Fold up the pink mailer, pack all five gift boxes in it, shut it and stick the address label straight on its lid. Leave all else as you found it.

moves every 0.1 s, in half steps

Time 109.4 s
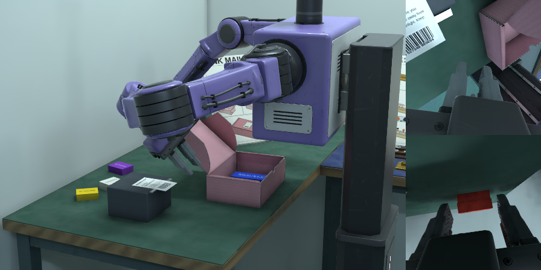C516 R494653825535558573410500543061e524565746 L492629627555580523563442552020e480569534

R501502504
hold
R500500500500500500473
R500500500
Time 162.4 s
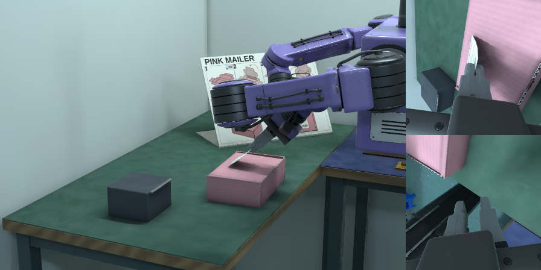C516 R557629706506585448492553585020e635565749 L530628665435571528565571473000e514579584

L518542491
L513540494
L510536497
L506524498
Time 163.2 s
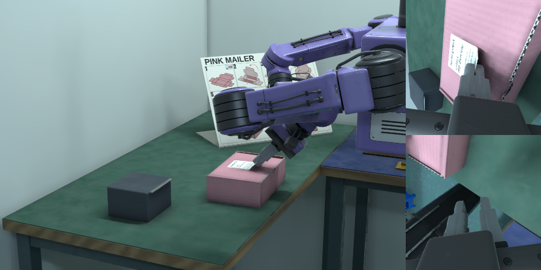C516 R557629706506585448492553585020e635565749 L533637663435570528565571473000e515583585

L500500500500500500510
L500500500500500500508
hold
hold
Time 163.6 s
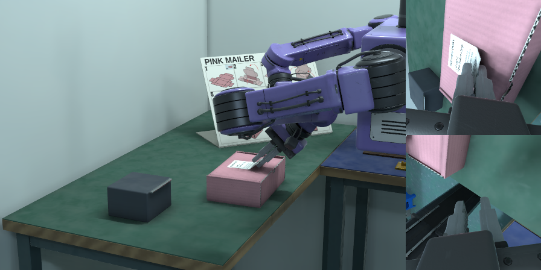C516 R557629706506585448492553585020e635565749 L533637663435570528565571473007e515583585

L500498500500500500506
L500496500
L509484495498500494500
L528464488494500487500e498490501
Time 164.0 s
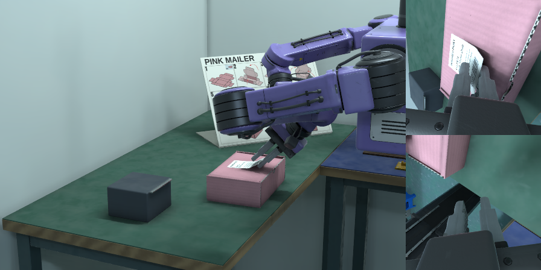C516 R557629706506585448492553585020e635565749 L533636663435571528566570473013e515583585

L530458488490500478500e494488493
L517468493487500468500e494492485
L494486502483500459527e494498479
L481498507482500455500e493500475
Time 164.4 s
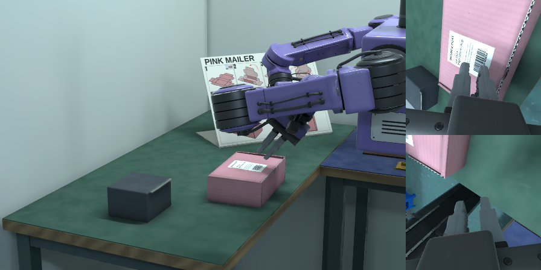C516 R557629706506585448492553585020e635565749 L536631662447582523576558469021e514581583

L475502509481502453500e496504478
L474502511481502453500e498506484
L474506511481500453500e500508492
L474514511481500453500e504516499
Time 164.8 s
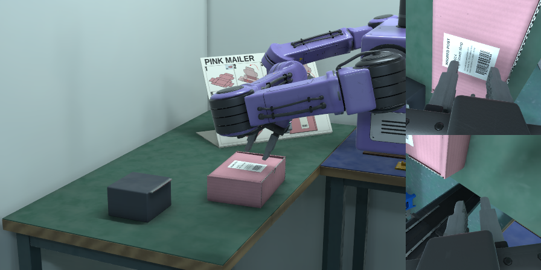C516 R557629706506585448492553585020e635565749 L532632663471595513587532463040e514582580

L474526511484500455500
L474538511485500461500
L479544508490500470500
L487540506493500481500
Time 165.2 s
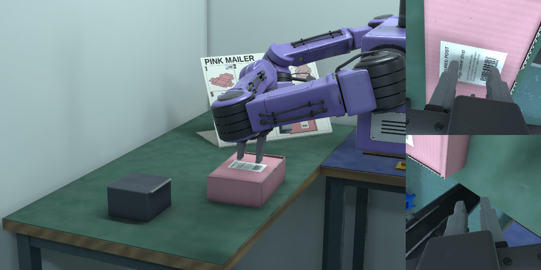C516 R557629706506585448492553585020e635565749 L528637665493600503592507461040e515585581

L494530502
L498522501
L500516500
hold
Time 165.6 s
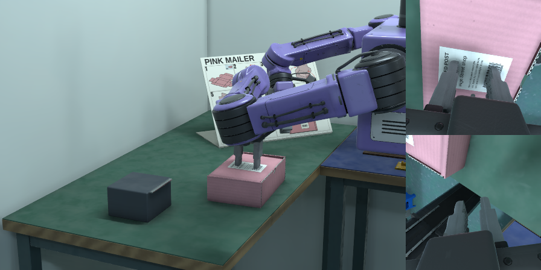C516 R557629706506585448492553585020e635565749 L527640666497600502592503461040e516587582

hold
hold
L498470494500498500500e494488493
L493428483500496500500e486464485
L480398456500488500500e476446459
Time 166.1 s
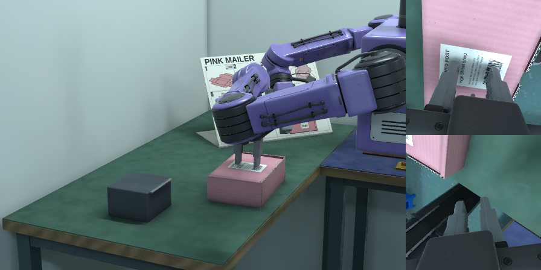C516 R557629706506585448492553585020e635565749 L527637665497600502592503462040e515585581

L472396427499478498500
L463410402499472496500
L456422392498468494520e482442395
L458434398498470494500e491454399
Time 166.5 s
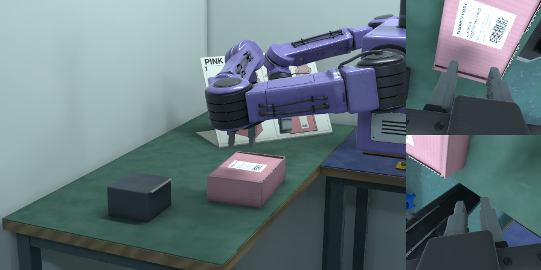C516 R557629706506585448492553585020e635565749 L521621652498600502597502474054e511575568

L464446412496474495500e497462414
L478464442497482497500
hold
L497494488
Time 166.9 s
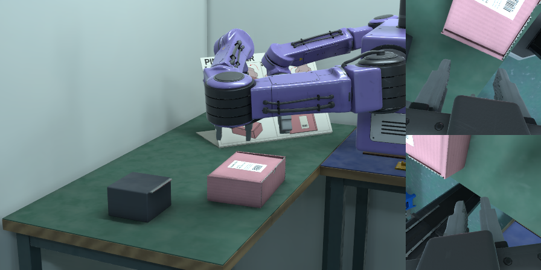C516 R557629706506585448492553585020e635565749 L517614641500600501599500486060e510570557

L497498497
hold
hold
hold
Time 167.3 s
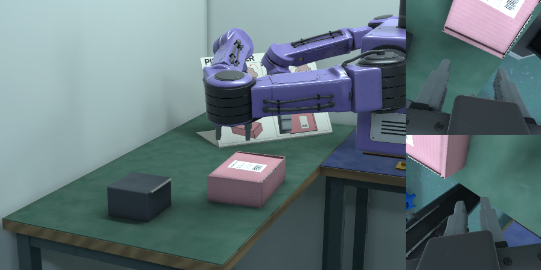C516 R557629706506585448492553585020e635565749 L516614640501600500599500486060e510570557

hold
hold
L499500498
hold
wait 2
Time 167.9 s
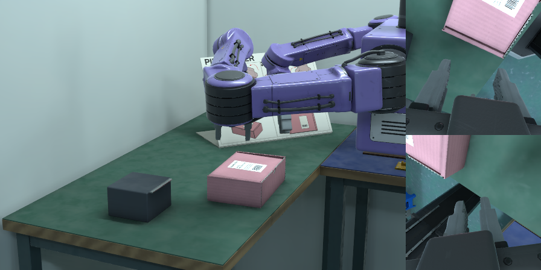C516 R557629706506585448492553585020e635565749 L516614640500600500599500486060e510570557

hold
hold
hold
hold
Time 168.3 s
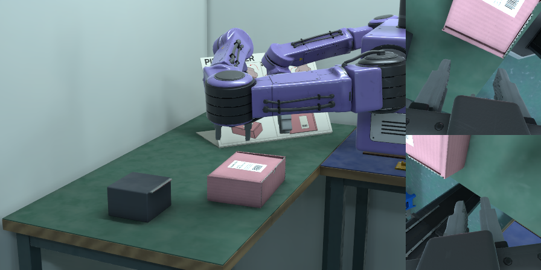C516 R557629706506585448492553585020e635565749 L516614640500600500599500486060e510570557

hold
hold
hold
hold
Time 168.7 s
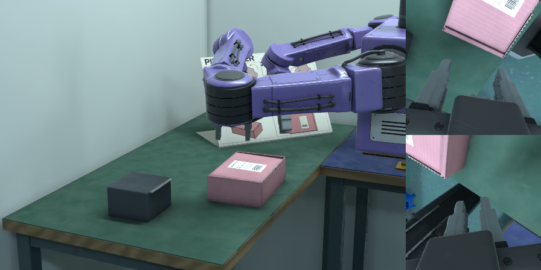C516 R557629706506585448492553585020e635565749 L516614640500600500599500486060e510570557

done
